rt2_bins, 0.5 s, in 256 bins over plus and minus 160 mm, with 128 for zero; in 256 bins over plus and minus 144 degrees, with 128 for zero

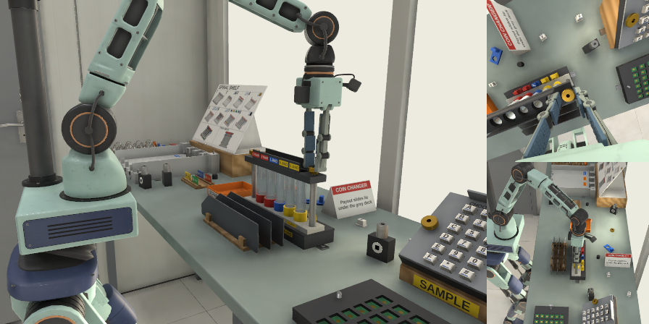R 481 -190 204, 0 0 -100, -5 -100 0, 35. Base. Camera -27 -887 383, 42 88 -21, 90 -43 0

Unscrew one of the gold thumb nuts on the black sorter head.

0 128 128 128 128 128 128 255 128 128 128
